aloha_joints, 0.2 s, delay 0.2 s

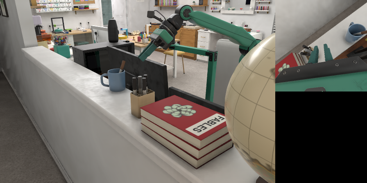R joints 22 -1 70 64 5, 452 -184 190, 68 -27 -68, -43 -90 -6, 19. Camera 950 501 389, -53 -77 -37, -82 58 -4
[0.386, -0.021, 1.220, 1.126, 0.085, 0.17]

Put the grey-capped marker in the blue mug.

[0.241, -0.008, 1.222, 1.159, 0.002, 0.17]
